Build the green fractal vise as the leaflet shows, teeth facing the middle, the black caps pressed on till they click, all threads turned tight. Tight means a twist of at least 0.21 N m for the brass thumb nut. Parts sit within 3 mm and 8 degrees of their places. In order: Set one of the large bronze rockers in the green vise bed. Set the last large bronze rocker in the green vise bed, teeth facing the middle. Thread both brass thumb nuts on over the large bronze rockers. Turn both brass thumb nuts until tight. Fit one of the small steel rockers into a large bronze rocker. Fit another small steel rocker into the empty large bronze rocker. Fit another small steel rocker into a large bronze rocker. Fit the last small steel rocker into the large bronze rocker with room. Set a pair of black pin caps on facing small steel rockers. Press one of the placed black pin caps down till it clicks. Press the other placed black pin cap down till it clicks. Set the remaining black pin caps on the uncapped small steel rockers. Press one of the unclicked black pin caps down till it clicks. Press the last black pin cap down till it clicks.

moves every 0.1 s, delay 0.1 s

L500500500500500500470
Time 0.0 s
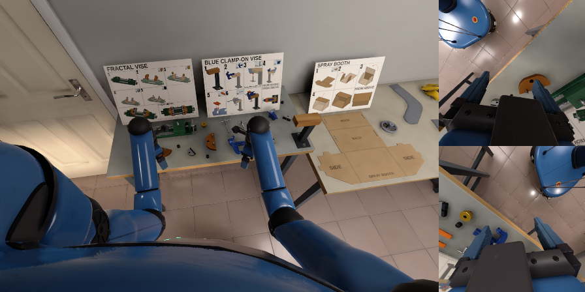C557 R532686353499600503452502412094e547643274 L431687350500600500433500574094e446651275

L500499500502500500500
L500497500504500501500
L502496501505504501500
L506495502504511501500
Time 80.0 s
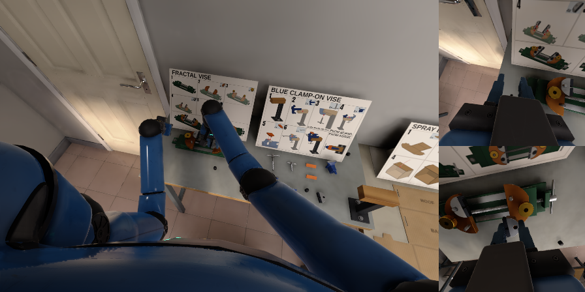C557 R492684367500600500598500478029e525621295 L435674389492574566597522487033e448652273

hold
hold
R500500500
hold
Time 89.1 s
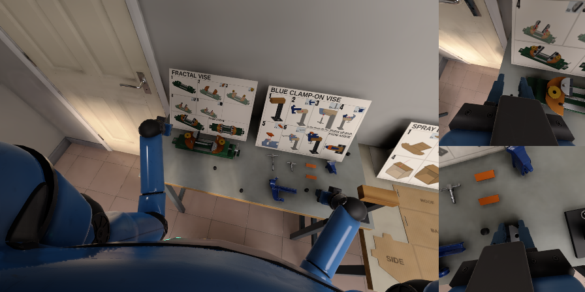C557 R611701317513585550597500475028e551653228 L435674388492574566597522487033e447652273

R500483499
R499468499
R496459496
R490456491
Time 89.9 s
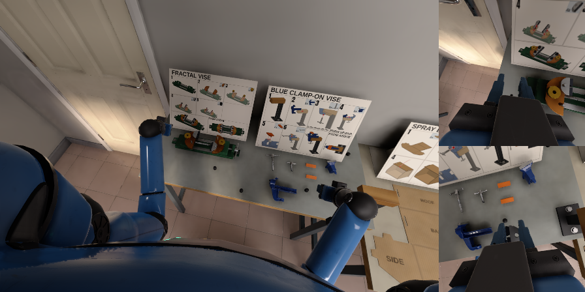C557 R596678315513586550597500474028e547652221 L435674389492574566597522487033e448652273

R446499532500499500500
R445501538
R445500542
R445500542500499501500
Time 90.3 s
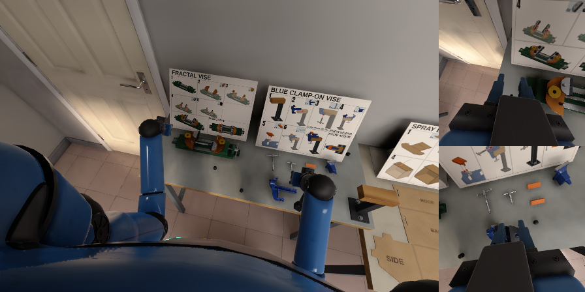C557 R572678331514585550597499475028e554653226 L435674388492574566597522487033e447652273

R444500542
R444499542 L499500500
R445499541
R445499541500499501500
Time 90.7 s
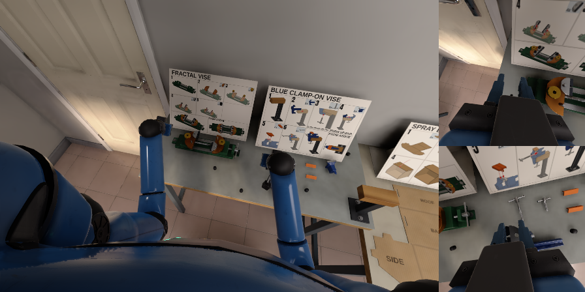C557 R547678349513586550597500475028e552652244 L435674389492574566597522487033e448652273

R445499542
R445499542501499500500
R445499541
R445499541500499500500
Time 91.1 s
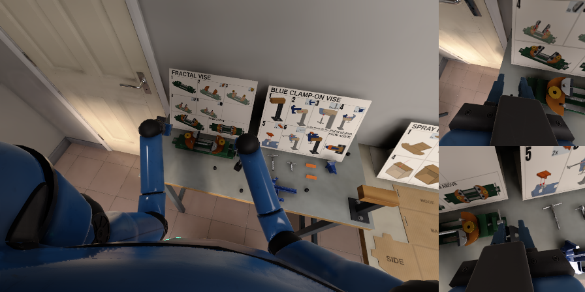C557 R523678367513585551597500476028e542647264 L435674388492574566597522487033e447652273

R447499540
R449500538500499501500
R458503532
R471507523
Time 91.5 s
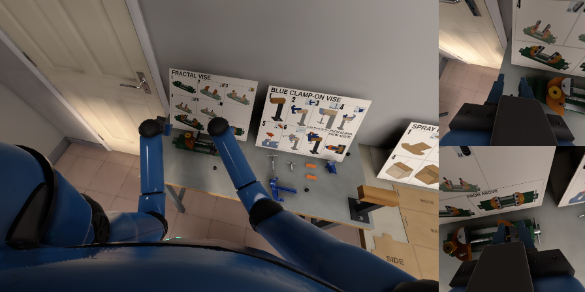C557 R501679383512585550597500477028e530634282 L435674388492574566597522487033e448652273

R483509514
R494507506
R500504502500499500500
hold
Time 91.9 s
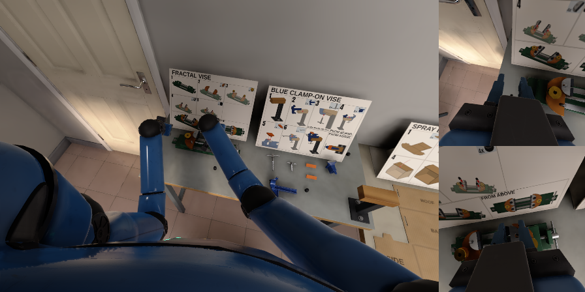C557 R496682386511585551598500478028e526630286 L435674389492574566597522487033e448652273

hold
hold
hold
hold
hold
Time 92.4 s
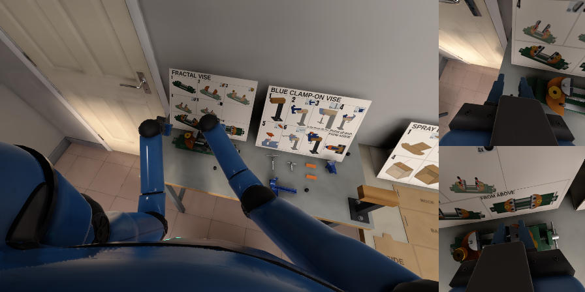C557 R496682387511586551598500478028e527630286 L435674389492574566597522487033e448652273

R500499499
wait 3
R499500499500499501500
R499500498500498501500
R500500497500498500500
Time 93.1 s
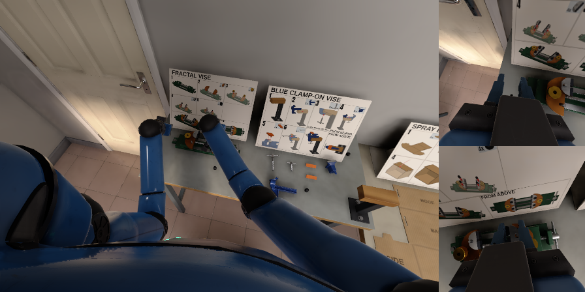C557 R496682386510586551598501480028e527631285 L435674388492574566597522487033e448652273

R500501498
R499503499
R499505500
R500508500
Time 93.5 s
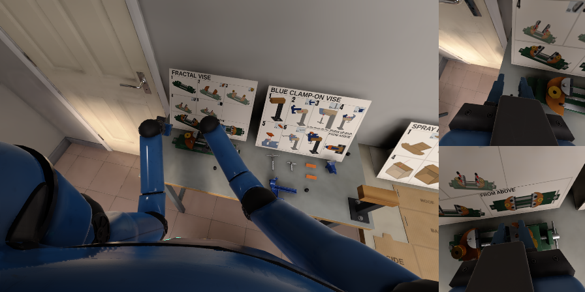C557 R496684386510586551598500480028e527631285 L435674389492574566597522487033e448652273

R500510500
R500514499
R500516499
R501518499
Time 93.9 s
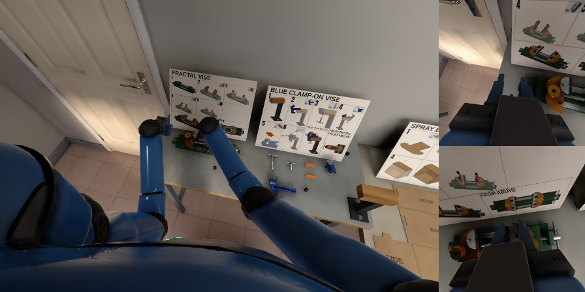C557 R495684387510585552598500480029e526631287 L434674389492574567597522487033e447652274

hold
hold
R501515499498500501500
hold
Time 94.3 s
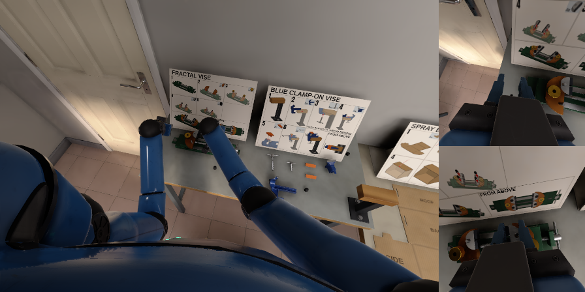C557 R495685387510585552598500480029e527631287 L435674389492574567597522487033e447652274

hold
R501513499
R501511499
R501507499
R501502499
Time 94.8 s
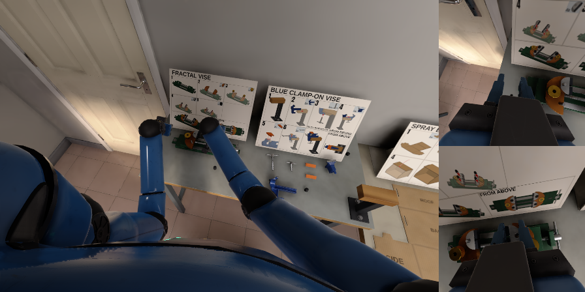C557 R496685387510585552598501481029e527631286 L435674389492574567597522487033e447652273

R501498499
R500494499
R500494499
R500496499
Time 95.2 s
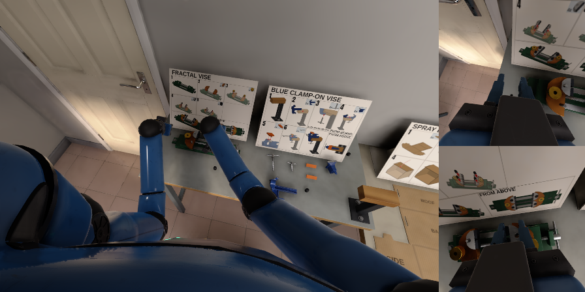C557 R496683386509586551598501481029e527631285 L435674388492574566597522487033e448652272

hold
hold
hold
hold
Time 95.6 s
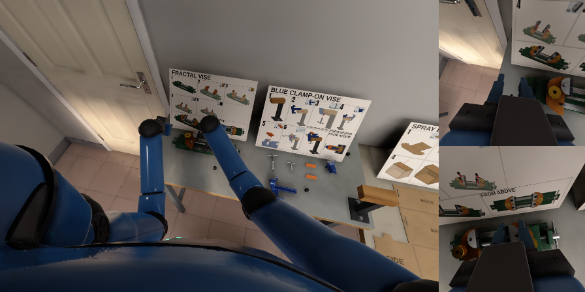C557 R496683386509586551598501481029e527631285 L435674389492574566597522487033e448652273

hold
hold
hold
hold
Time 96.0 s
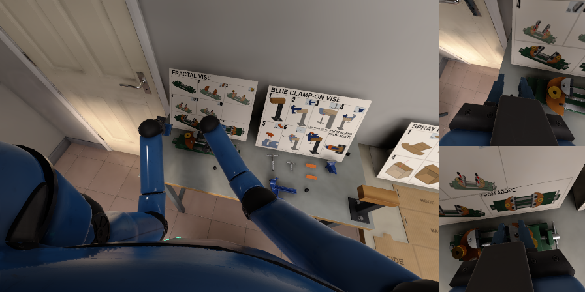C557 R496683386509586551598501481029e527631285 L435674388492574566597522487033e448652273

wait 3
R500500499
hold
R500500500
hold
hold
R500499500501500500500
R500499500503500500500
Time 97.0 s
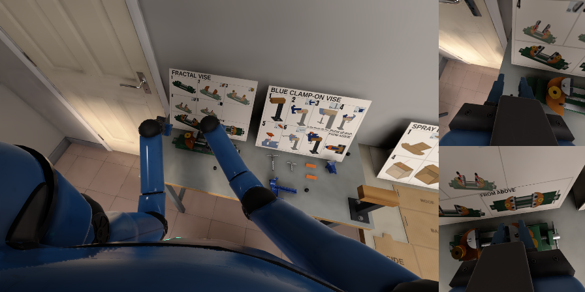C557 R496683386509585551598501480029e527631285 L435674388492574566597522487033e448652273

R500499499507501499500
R501499499510501499500
R500499500508501500500
R500499500505501500500
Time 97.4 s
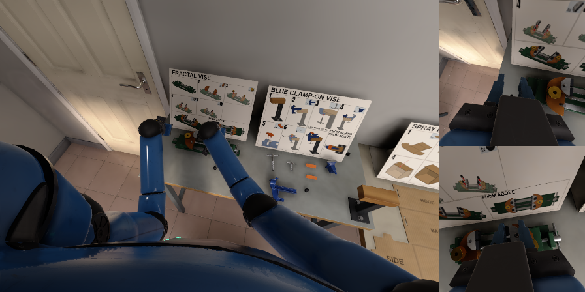C557 R496683386511579560598503479029e528635280 L435674389492574566597522487033e448652273

hold
R500501500501500500500
R500500500
hold
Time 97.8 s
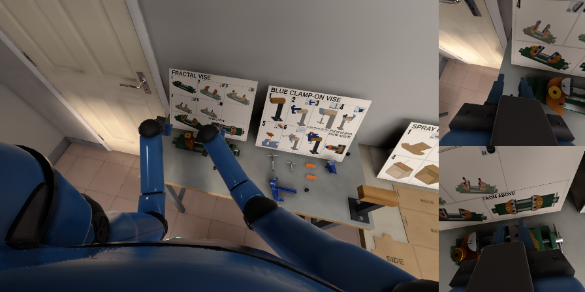C557 R496683386511577562598503479029e528635279 L435674388492574566597522487033e448652273

hold
hold
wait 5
R500501499
R500503499
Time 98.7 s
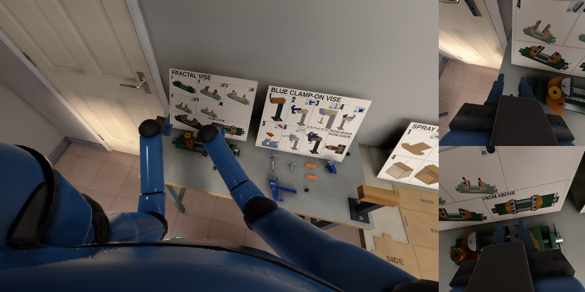C557 R496683386511578562598503479029e528635279 L435674389492574566597522487033e448652273

R500504500
R500505500
R500504500
R500502499
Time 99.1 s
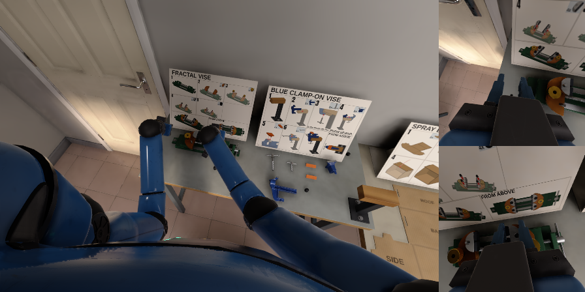C557 R496686386511577562598503479029e528635280 L435674388492574566597522487033e448652273

hold
hold
R500501499
R500503499
R500503499
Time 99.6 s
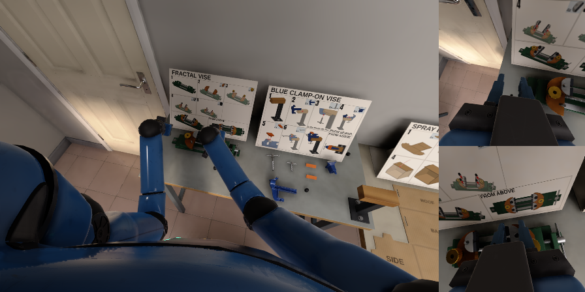C557 R496686386511577562598503479029e528635279 L435674388492574566597522487033e448652273

R500503500
hold
hold
hold
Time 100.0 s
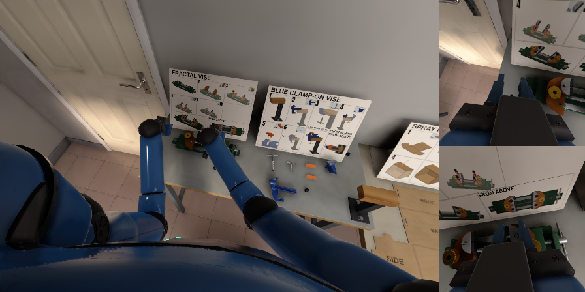C557 R496687386511578562598503479029e528635280 L435674389492574566597522487033e448652273

hold
R500499499500500500510
R500499499500500500505
hold
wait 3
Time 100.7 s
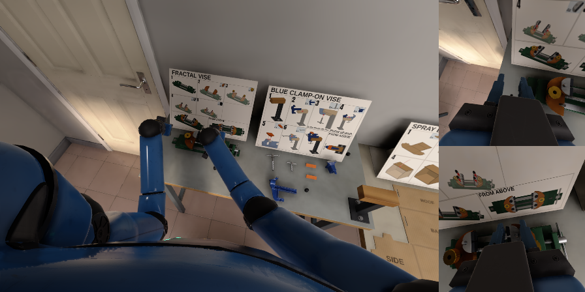C557 R496687386511577562598503479034e528635280 L435674389492574566597522487033e448652273

hold
R500498500
R500494500
R500490500
R500488500
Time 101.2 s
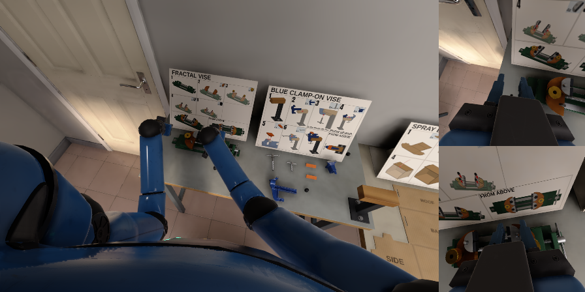C557 R496685386511578562598503479034e528635279 L435674389492574566597522487033e448652273

R501488500
R501491498497500500500
R503496496492500500500
R503499496490501500500
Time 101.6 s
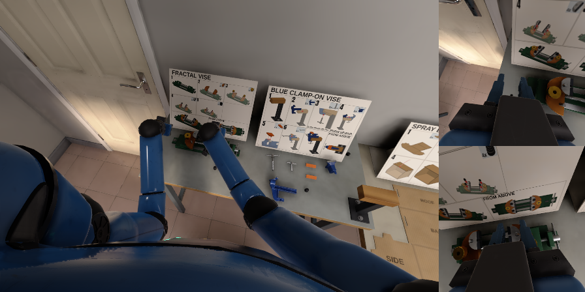C557 R497681385511581558598502479034e528634281 L435674389492574566597522487033e448652273

R503500496491501500500
R502500497494500500500
hold
hold
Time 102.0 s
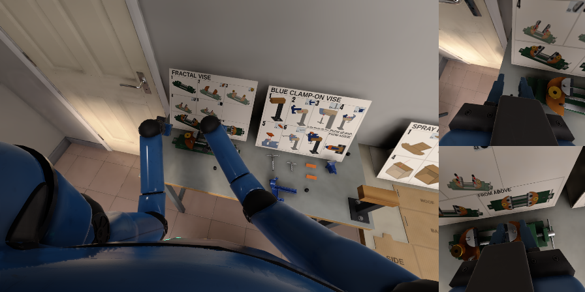C557 R497681384511586550598500478034e528632284 L435674388492574566597522487033e448652273

hold
R500497500500500500526
R500494500500501501500
R503490499501504502500
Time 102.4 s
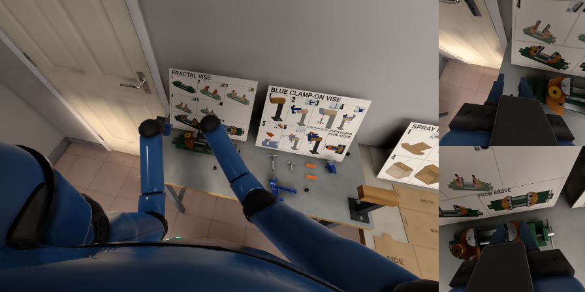C557 R497680384511586550597500478034e528632284 L435674389492574566597522487033e448652273

R507487496501509505500
R518489491502519512500
R530494486504529518500
R543498480504535520500
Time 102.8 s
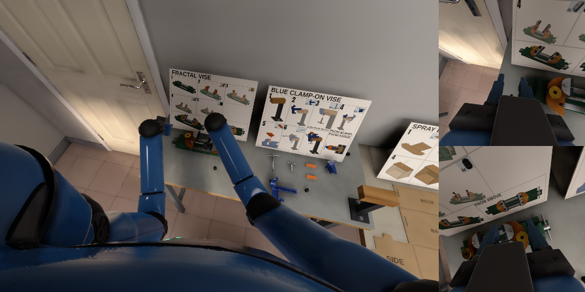C557 R505676380510586550586518452060e533637279 L435674388493574566597522487033e448652273

R553499475504537522500
R558500472504538523500
R559501472504538522500
R559501472504538522500
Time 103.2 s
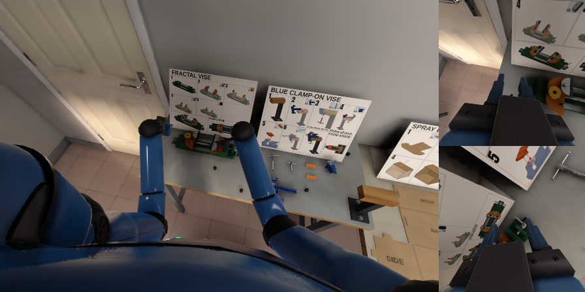C557 R530676369509586549535544417060e545646265 L434674389493574566597522487033e447652273

R559500472504539522500
R560500472503539522500
R560500472503538522500
R559500472503538522500
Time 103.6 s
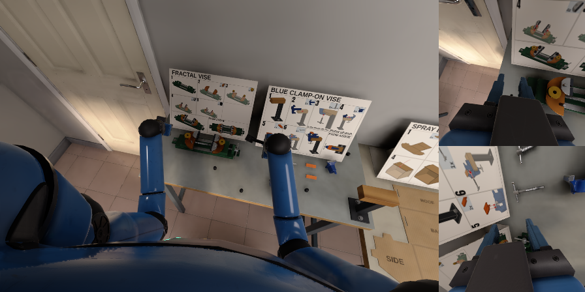C557 R557676356508587549468549419060e554651252 L435674389493574566597522487033e448652273

R559500472503539522500
R560501472503539521500
R559501472503539521500
R555500474503538522500
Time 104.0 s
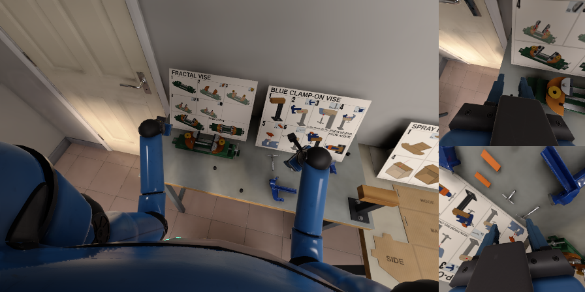C557 R583676344507587549415531458060e558652243 L435674389493574566597522487033e447652273

R550500476502537521500
R539502482501534518500
R526504489501528515500
R513505494501517509500
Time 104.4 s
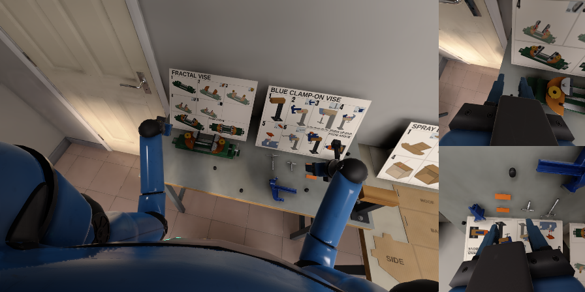C557 R601677335506588548400503507060e560653242 L434674389492574566597522487033e447652273

R505503498501507503500
hold
R500500500
hold
hold
